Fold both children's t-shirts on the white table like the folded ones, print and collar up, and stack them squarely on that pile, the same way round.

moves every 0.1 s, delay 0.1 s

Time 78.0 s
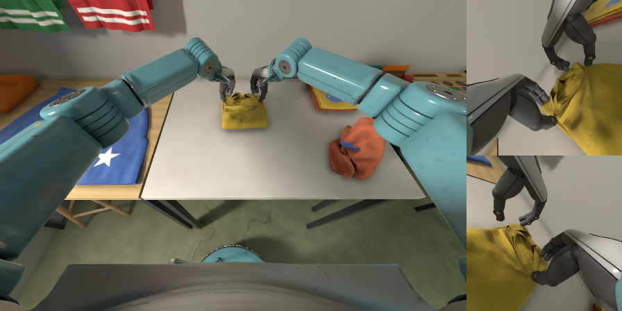C557 R521594385497600508462492592035t515522625i521572626m504572625e578545303 L491594385503600508463509407036t515479625i521428625m504428625e431549304 E500557

hold
hold
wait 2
R499500501
hold
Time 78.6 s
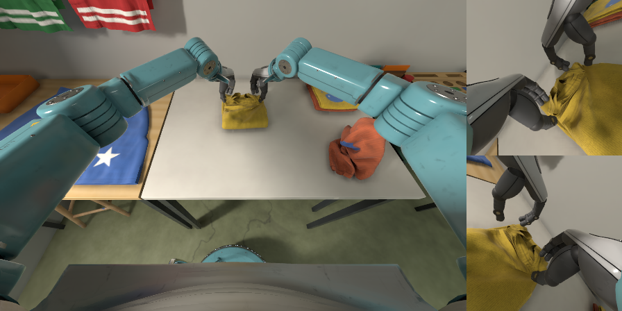C557 R521594385497600508462492592035t515522625i521572626m504572625e578545303 L491594384503600508463509407036t515479625i521428625m504428625e431548304 E500557

hold
hold
R500500497t500505500i500494500m500496500 L503500498499500499500t500494500i500503500m500505500
R500500495499499501500m500495500e505497499 L504501495499501499500t500493500i500504500
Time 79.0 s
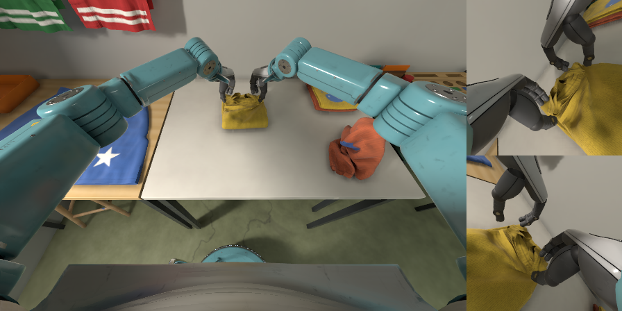C557 R521594385497600508462492592035t515522625i521572626m504572625e578545303 L491594384503600508463508407036t515479625i521428625m504428625e431548304 E500557

R501501494498499502500t500505500i500494500 L505501494499501498500t500493500m500505500
R501501494498499502500t500505500i500494500m500495500 L505501494498501498500t500494500i500504501m500505500
R500502493498499502500t500505500i500494500m500495500 L505502494498501498500t500495500i500504501m500505500
R500502494498498502500t500505500i500494500m500495500 L505503494498502498500t500495500i500505500m500505500
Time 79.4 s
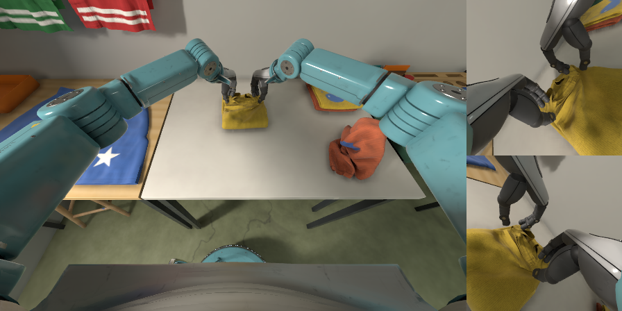C557 R521595382495600505461493592022t515528625i521564626m504566625e580545302 L493594382505600506462507408022t515470625i521432626m504435626e431549304 E500557

R499502494498498502500t500505500i500494500m500495500 L504503494497502498500t500495500i500507500m500506500
R499504494498499502500t500505500m500495500 L504504494497501498500t500495500i500507500m500506500
R499507494t500505500m500495500 L503507494i500506500m500505500
R499509495499500501500t500503499i500497499m500499500 L502509494499500499500t500496499i500504499m500502499
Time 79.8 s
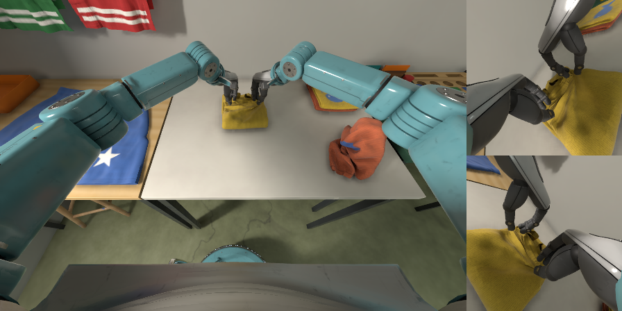C557 R520596379492600502459494591010t515534625i521557626m504560625e582546302 L495596379508600502460505408009t515465625i521440626m504442626e431550304 E500557

R498511495499499501500t501511497i500492497m500497499 L502511496500500498500t501489496i500507497m500504498
R497512497t500503499i500498499m500499500 L502512497t500499500i500502500m500501500
R498511502501500501500t501507498i500496498m500497499 L502512502501500499500
R499509507502501502500t501511496i499494497m500496498 L501509507502500499500m500499501
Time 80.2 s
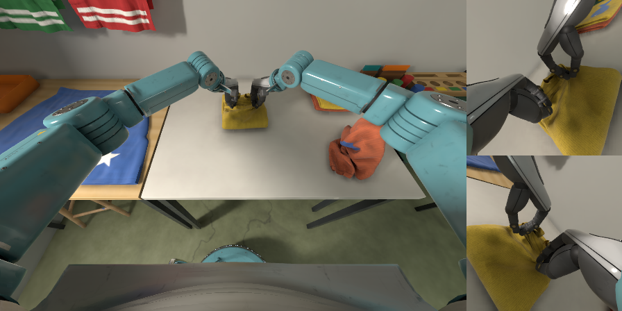C557 R519601378490600502459495591000t516540623i521553624m504557625e583548301 L496601377510599502461506408000t516459623i521445625m504445625e430553303 E500557

R500505510503501502500t501510496 L501505510502500499500
R500502511503500501500t501508497i499494498 L499502511503500499500t500501500
R500500513503500501500t501505498m501500500 L499500513503500498500
R500500514503500501500i500495499m500501501 L499501514503500499500
